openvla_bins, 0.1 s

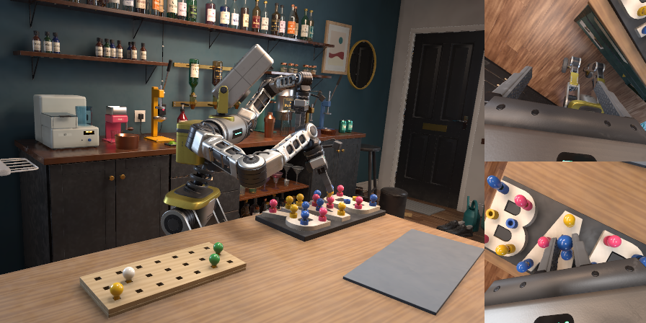R 304 91 1399, 41 91 10, -18 18 -97, 24. L 254 -153 1777, -6 98 20, -31 17 -93, 110. Base. Camera 473, 6 -98 -20

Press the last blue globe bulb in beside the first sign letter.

140 126 143 128 118 126 36 128 128 128 128 128 128 255 128 128 128
